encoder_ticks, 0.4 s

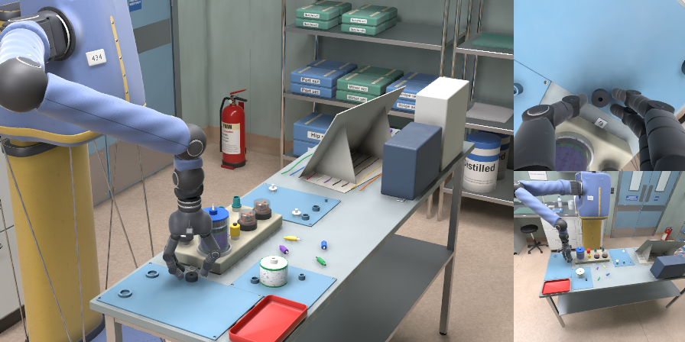R joints 98 50 -123 111 -64 -4 -62, 676 -336 1, 0 0 -100, -87 -49 0, 39, tips 0 -32 177, 15 30 178, -15 30 178. Torso joints 803. Base. Camera 1766 -1876 1052, -46 80 -38, 87 50 0
3168,2618,652,3306,1325,2003,1347,39,0,-32,177,15,30,178,-15,30,178,803,0,0,2048

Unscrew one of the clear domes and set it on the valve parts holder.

3176,2619,656,3309,1316,2010,1349,39,0,-31,177,15,30,178,-15,31,178,803,0,0,2048
